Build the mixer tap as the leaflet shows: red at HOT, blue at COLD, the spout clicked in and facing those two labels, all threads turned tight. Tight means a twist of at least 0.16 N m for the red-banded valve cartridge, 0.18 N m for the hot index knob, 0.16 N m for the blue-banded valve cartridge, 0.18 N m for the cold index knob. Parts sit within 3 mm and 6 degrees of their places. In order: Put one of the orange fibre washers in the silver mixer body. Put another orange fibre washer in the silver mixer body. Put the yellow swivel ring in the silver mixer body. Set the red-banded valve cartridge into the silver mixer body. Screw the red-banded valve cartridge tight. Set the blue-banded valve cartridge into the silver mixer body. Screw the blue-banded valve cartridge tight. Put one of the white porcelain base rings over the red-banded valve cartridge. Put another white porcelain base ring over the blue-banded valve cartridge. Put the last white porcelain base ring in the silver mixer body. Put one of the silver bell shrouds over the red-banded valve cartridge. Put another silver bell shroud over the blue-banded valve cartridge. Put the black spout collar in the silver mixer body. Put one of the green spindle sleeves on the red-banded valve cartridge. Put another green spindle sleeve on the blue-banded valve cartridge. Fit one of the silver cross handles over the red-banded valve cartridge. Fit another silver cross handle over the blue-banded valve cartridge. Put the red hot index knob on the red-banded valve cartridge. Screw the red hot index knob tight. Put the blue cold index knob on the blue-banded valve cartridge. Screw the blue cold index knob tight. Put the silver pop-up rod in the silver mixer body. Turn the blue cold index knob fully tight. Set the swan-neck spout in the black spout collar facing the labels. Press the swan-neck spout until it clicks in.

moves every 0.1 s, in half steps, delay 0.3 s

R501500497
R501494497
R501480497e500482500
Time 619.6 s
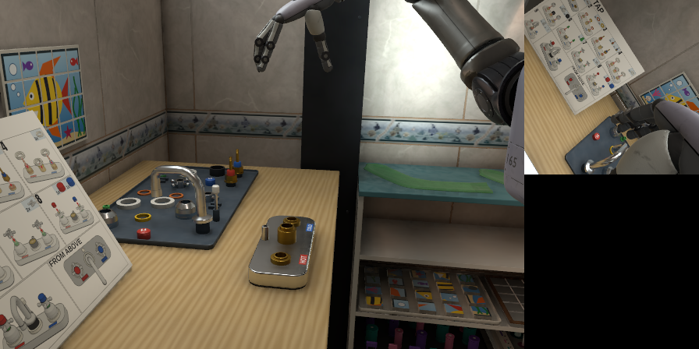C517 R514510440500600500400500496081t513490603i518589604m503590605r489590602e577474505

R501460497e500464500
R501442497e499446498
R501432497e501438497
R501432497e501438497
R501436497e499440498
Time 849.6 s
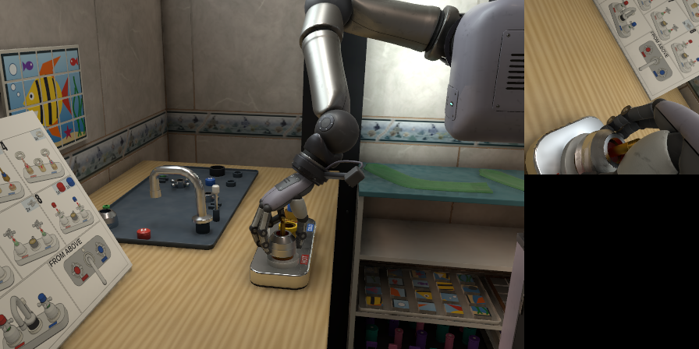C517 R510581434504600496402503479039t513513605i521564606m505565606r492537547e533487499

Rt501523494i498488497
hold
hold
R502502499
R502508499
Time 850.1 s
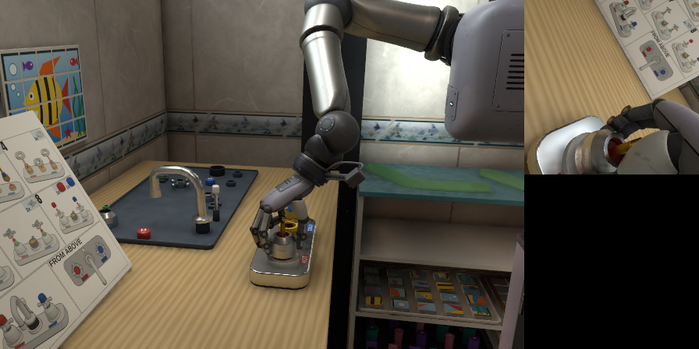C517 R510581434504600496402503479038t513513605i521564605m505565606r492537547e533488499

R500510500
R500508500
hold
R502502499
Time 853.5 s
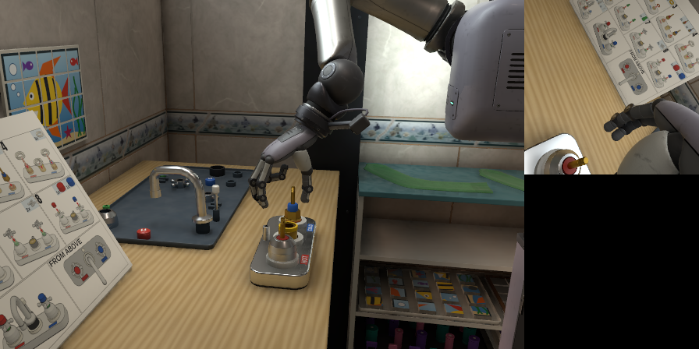C517 R511561434504600496402503479054t512506604i520573605m506573606r492534555e539473503

B506499510
B516498526
B527497545
B535497559
B539497566
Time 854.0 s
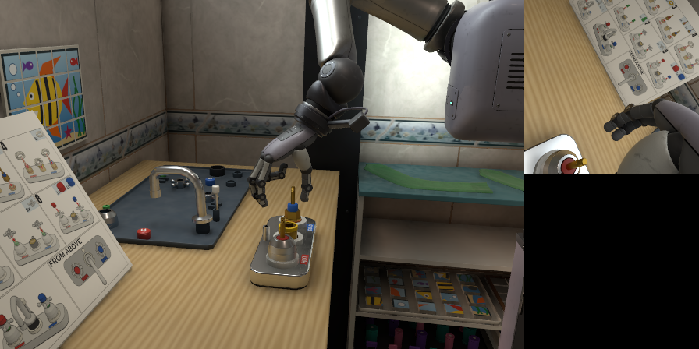C517 R510561434503600496402503478054t512506604i520573605m506573606r492534555e538473503

B540497566
B536497560
B529497549
B518498531
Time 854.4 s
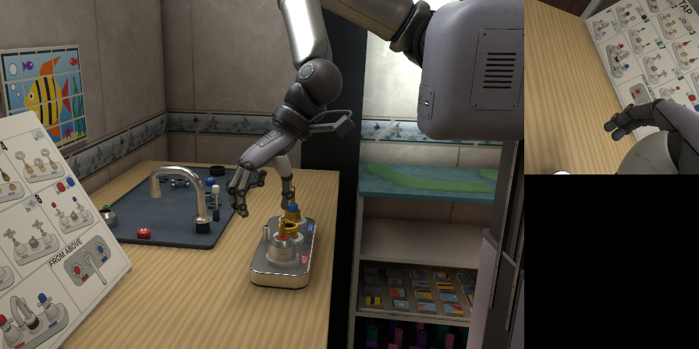C517 R501561422504600497407503464054t512506604i520573605m506573606r492534555e518473494

B507499513
R508496501498500500500
hold
hold
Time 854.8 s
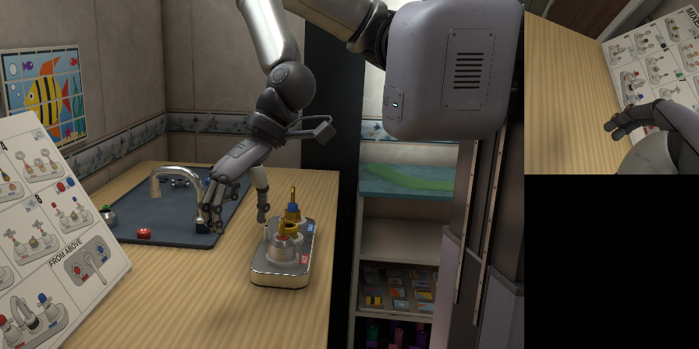C517 R494561410505600497413503451054t512506604i520573605m506573606r492534555e501473484

hold
hold
hold
hold
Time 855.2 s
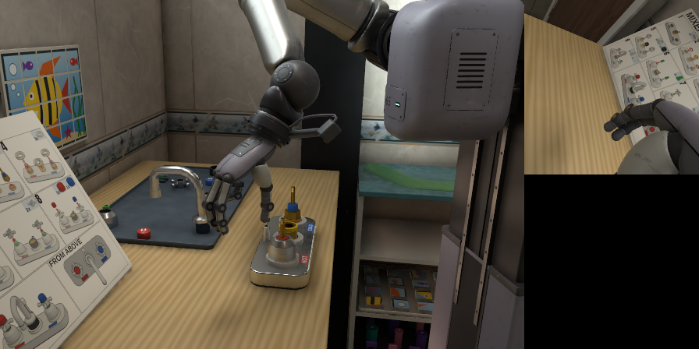C517 R495561410505600497413502451054t512506604i520573605m506573606r492534555e501473484

R498480502500510500500
R494462509500520500500
R480444522500532502500
R466438537502540502500
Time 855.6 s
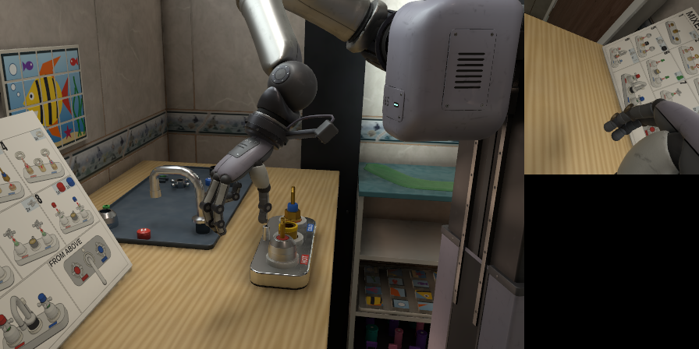C517 R495561409505600497413503451054t512506604i520573605m506573606r492534555e501473484

R452442551502546502500
R444450559502550502500
R437460566500550502500
R433470569502550502500
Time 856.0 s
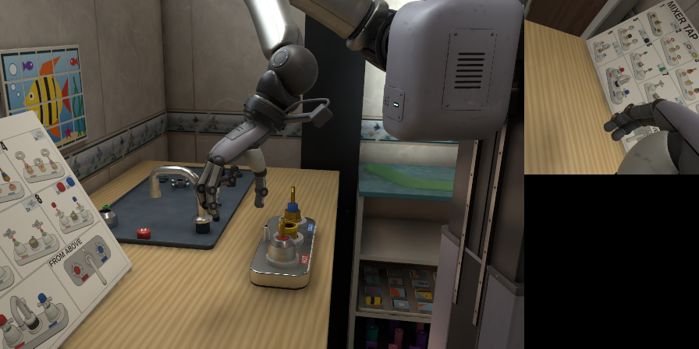C517 R492554412504600496407502463054t512506604i520573605m506573606r492534555e503469486

R431476569502550502500
R432482571502550500500
R432486571502550500500
R432488571502550502500
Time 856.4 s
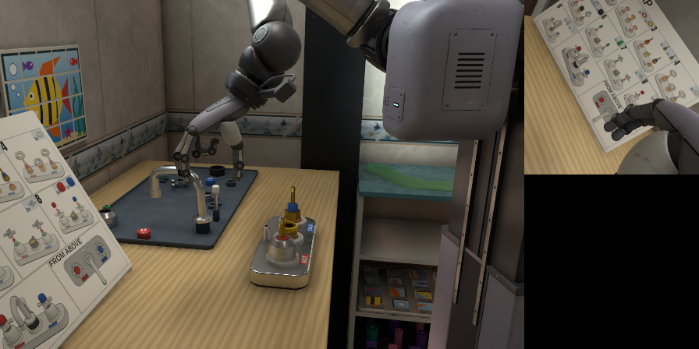C517 R483547422502600496401502489054t512506604i520573605m506573606r492534555e505465492

R432492571502550502500
R432494571502550502500
R432496571502550502500
R432496573502550500500
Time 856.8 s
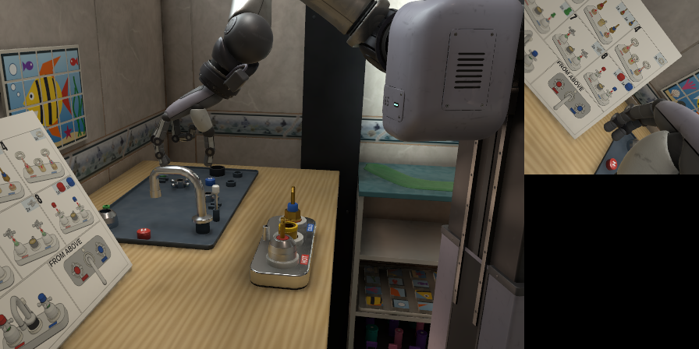C517 R471545433501600496401502516054t512506604i520573605m506573606r492534555e505464497

R430496572502550500500
R430498572502550500500
R432498571502550502500
R432500571502550502500
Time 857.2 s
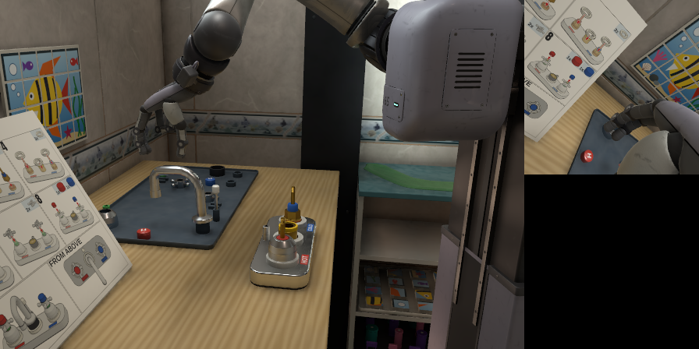C517 R460544445500600497410501543054t512506604i520573605m506573606r492534555e505465500

R432498571502550502500
R432500573502550500500
R432500571502550500500
R432500571502550500500
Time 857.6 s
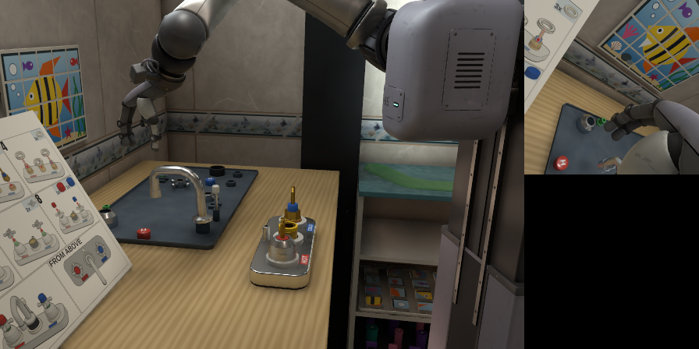C517 R449544456499600498425501566054t512506604i520573605m506573606r492534555e503468501

R432500571502550500500
R432500571502550500500
R432502571502550500500
R435510569502548500500
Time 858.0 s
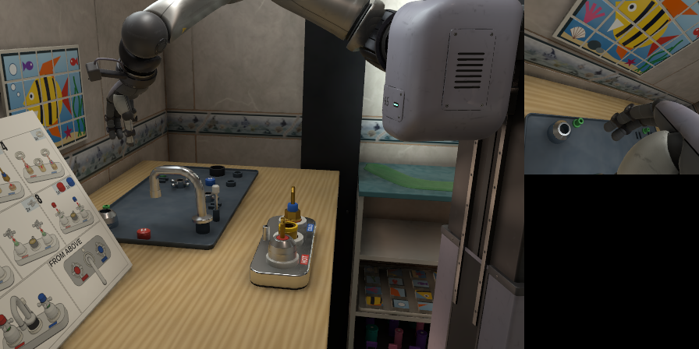C517 R438544468500600499445501584054t512506604i520573605m506573606r492534555e501473500

R452546549502536500500
R471588530
R488622512
R497638505
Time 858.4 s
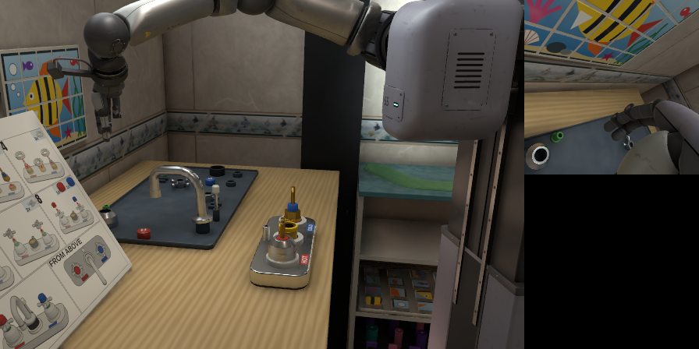C517 R427545480500600500470500595054t512506604i520573605m506573606r492534555e497481495

R502632502
R504618499500500502500
R504594497
R502570498
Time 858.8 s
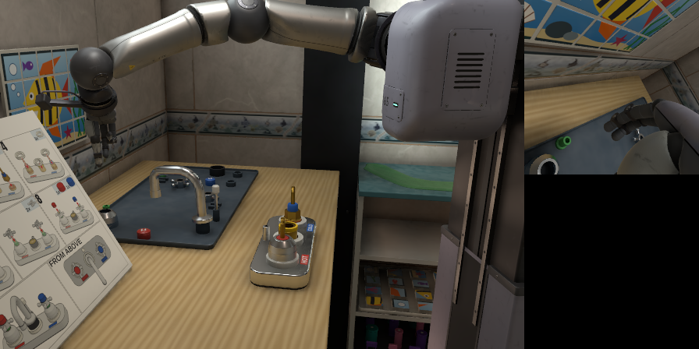C517 R423561484501600500479500598054t512506604i520573605m506573606r492534555e494495491

R502542498
hold
hold
hold
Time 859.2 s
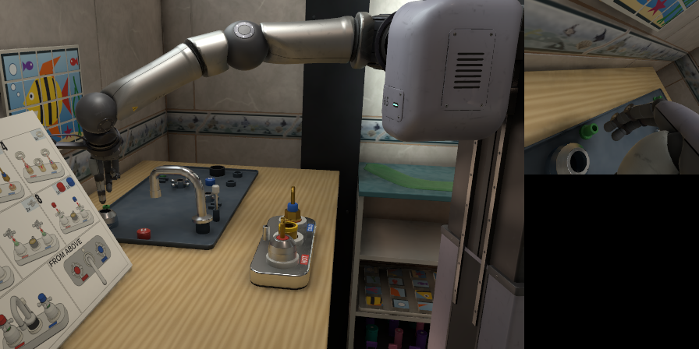C517 R423578484500600500479500598054t512506604i520573605m506573606r492534555e494506488

hold
hold
hold
hold
R504498497
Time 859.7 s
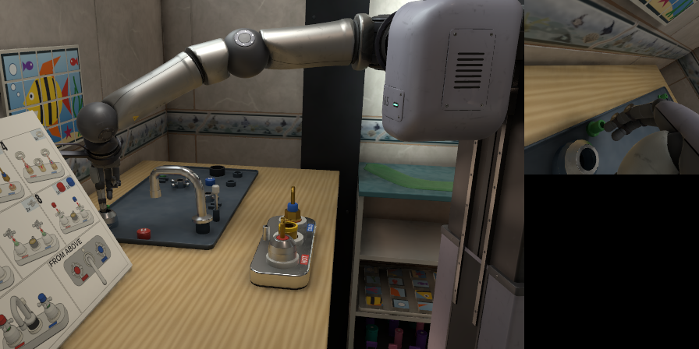C517 R423581484500600500479500598054t512506604i520573605m506573606r492534555e494508487

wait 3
R502516500
R502532500
R502544498
R502542498
R502534500
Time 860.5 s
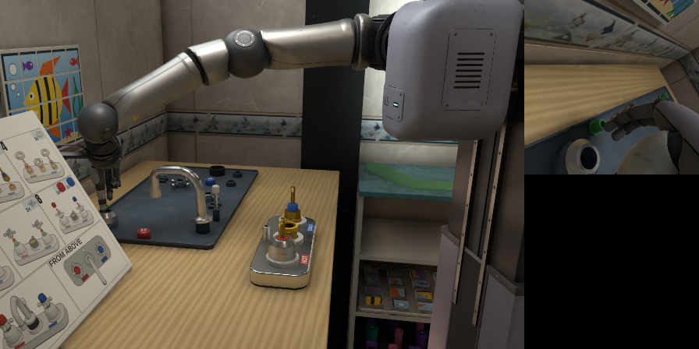C517 R423582484500600500479500598054t512506604i520573605m506573606r492534555e494509487

R502526500
R502518500
R502510498t500504500i500495500m500496500
R502506498t500511500i500488500m500488500
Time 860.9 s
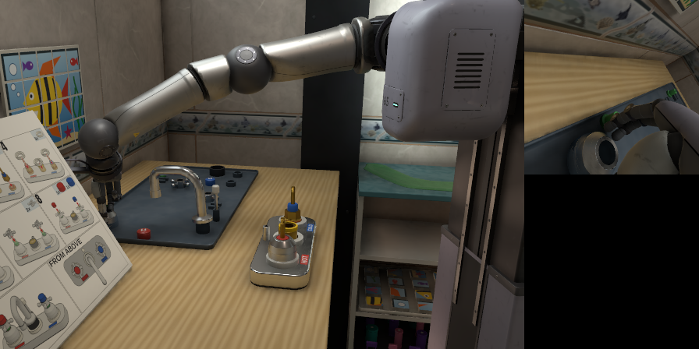C517 R423588483500600500479500598054t512506604i520573605m506573606r492534555e495516484

Rt500506500i500497500m500497499
Rt500502500i500498500m500498500
Rt501505499i500497499m500497499
Rt501513498i499491499m500491498r500500498
